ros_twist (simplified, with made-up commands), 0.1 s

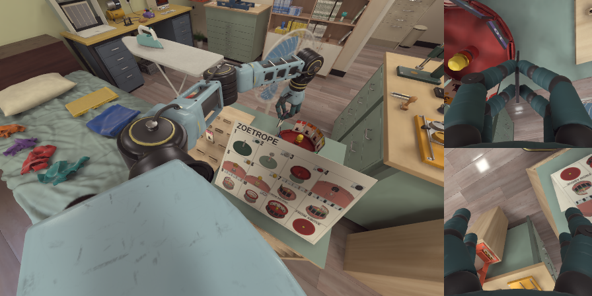R 418 -215 355, 0 0 -100, 0 100 0, 112, tips 19 -66 131, 19 66 131, -19 66 131, -19 -66 131. L 593 353 175, -1 1 -100, -14 99 1, 0, tips 18 6 131, 19 -8 131, -19 -7 131, -19 7 130. Base. Head 59 54. Camera 92 63 624, 30 50 -81, 85 -52 0

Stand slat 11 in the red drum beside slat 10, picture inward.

right_twist: {linear: {x: 0.000, y: 0.000, z: 0.000}, angular: {x: 0.00, y: 0.00, z: 0.00}}
right_gripper: {position: 0.112}
right_thumb: {thumb_x: 0.000, thumb_y: 0.000, thumb_z: 0.000}
right_index: {index_x: 0.000, index_y: 0.000, index_z: 0.000}
right_middle: {middle_x: 0.000, middle_y: 0.000, middle_z: 0.000}
right_ring: {ring_x: 0.000, ring_y: 0.000, ring_z: 0.000}
left_twist: {linear: {x: 0.002, y: 0.000, z: -0.030}, angular: {x: 0.00, y: 0.00, z: 0.00}}
left_gripper: {position: 0.000}
left_thumb: {thumb_x: 0.000, thumb_y: 0.000, thumb_z: 0.000}
left_index: {index_x: 0.000, index_y: 0.000, index_z: 0.000}
left_middle: {middle_x: 0.000, middle_y: 0.000, middle_z: 0.000}
left_ring: {ring_x: 0.000, ring_y: 0.000, ring_z: 0.000}
cmd_vel: {linear: {x: 0.000, y: 0.000}, angular: {z: 0.00}}
head: {pan: 0.00, tilt: 0.00}
